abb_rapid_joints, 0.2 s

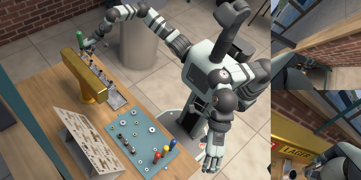R joints 156 72 41 93 78 9 -46, 475 -512 307, -1 0 -100, 86 -52 0, 0, tips 12 32 104, 13 49 105, 6 38 53, -8 36 46. L joints 166 4 16 71 73 -48 -13, 498 301 542, 1 0 -100, -66 -75 -1, 81, tips 13 10 103, 18 -89 104, 3 -89 105, -11 -90 102. Torso joints 691. Base. Camera 862 337 1237, -39 -43 -81, -80 60 7
T_ROB_R: MoveAbsJ [155.6,72.0,40.9,93.1,77.8,8.6,-46.1], vmax, fine, tool0;
T_ROB_R: g_MoveTo 0.0;
T_ROB_R: Set_thumb [12.3,31.9,104.5];
T_ROB_R: Set_index [13.2,48.8,105.4];
T_ROB_R: Set_middle [5.7,38.0,52.8];
T_ROB_R: Set_ring [-8.3,35.9,46.4];
T_ROB_L: MoveAbsJ [165.8,4.2,16.1,71.4,72.6,-47.7,-12.5], vmax, fine, tool0;
T_ROB_L: g_MoveTo 80.6;
T_ROB_L: Set_thumb [12.6,10.3,103.3];
T_ROB_L: Set_index [17.7,-89.0,104.3];
T_ROB_L: Set_middle [3.4,-89.5,105.3];
T_ROB_L: Set_ring [-10.6,-90.1,102.1];
Set_torso [690.9];
Set_base [0.0,0.0,0.0];

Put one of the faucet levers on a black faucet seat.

T_ROB_R: MoveAbsJ [155.8,72.7,40.8,94.2,77.7,9.9,-44.6], vmax, fine, tool0;
T_ROB_R: Set_thumb [13.3,40.0,101.2];
T_ROB_R: Set_index [14.3,41.1,102.9];
T_ROB_R: Set_middle [5.7,38.0,52.6];
Set_base [0.1,-0.1,0.0];
